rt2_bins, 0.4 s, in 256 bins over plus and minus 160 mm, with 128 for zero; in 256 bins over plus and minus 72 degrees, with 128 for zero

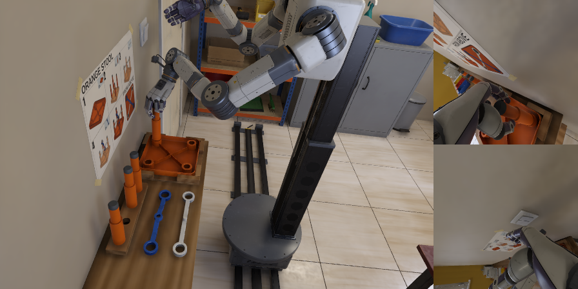R 506 -66 544, -3 99 14, 90 8 -43, 96, tips 15 -12 123, 21 106 124, 4 106 125, -13 107 122, -28 104 102. L 575 74 176, 0 1 -100, -53 -85 0, 35, tips 15 -22 124, 24 -71 125, 6 -71 125, -10 -40 66, -22 -39 59. Base. Camera 347 1073 839, -2 -78 -62, -99 -5 10

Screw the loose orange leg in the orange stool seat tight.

0 128 128 128 128 128 128 0 128 128 128 128 128 128 128 128 128 128 128 128 128 128 128 128 128 128 128 128 127 192 128 124 128 128 131 128 128 131 128 128 128 128 128 128 128 128 128 128
